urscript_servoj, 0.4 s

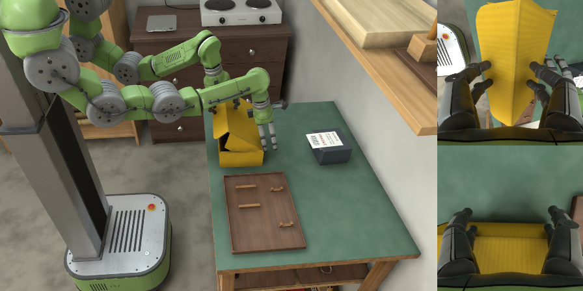R joints -21 31 32 33 149 97 -98, 661 22 70, 23 7 -97, 1 -100 -7, 126, tips 18 -73 147, 18 73 147, -18 73 146, -18 -73 146. L joints -15 -21 70 69 127 134 -36, 507 97 151, 24 0 -97, 97 -1 24, 64, tips 19 40 146, 18 -40 147, -18 -40 146, -18 40 146. Torso joints 670. Base. Camera 422 -909 894, 4 73 -68, 100 -6 0
servoj([-0.3693, 0.5339, 0.5538, 0.5685, 2.6079, 1.6935, -1.7149]) # right
rq_move(0) # right
set_thumb([0.018, -0.073, 0.147]) # right
set_index([0.018, 0.073, 0.147]) # right
set_middle([-0.018, 0.073, 0.146]) # right
set_ring([-0.018, -0.073, 0.146]) # right
servoj([-0.2703, -0.3587, 1.2297, 1.2124, 2.2132, 2.3321, -0.6326]) # left
rq_move(125) # left
set_thumb([0.019, 0.040, 0.146]) # left
set_index([0.018, -0.040, 0.147]) # left
set_middle([-0.018, -0.040, 0.146]) # left
set_ring([-0.018, 0.040, 0.146]) # left
set_torso([0.670])
set_base([0.000, 0.000, 0.0000])

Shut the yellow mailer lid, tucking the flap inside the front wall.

servoj([-0.3694, 0.5328, 0.5539, 0.5692, 2.6083, 1.6929, -1.7150]) # right
set_middle([-0.018, 0.072, 0.147]) # right
set_ring([-0.018, -0.073, 0.147]) # right
servoj([-0.2684, -0.3569, 1.2170, 1.2161, 2.2231, 2.3187, -0.6238]) # left
rq_move(124) # left
set_thumb([0.019, 0.041, 0.146]) # left
set_middle([-0.018, -0.040, 0.147]) # left
set_ring([-0.018, 0.041, 0.146]) # left
set_base([0.000, 0.000, 0.0002])
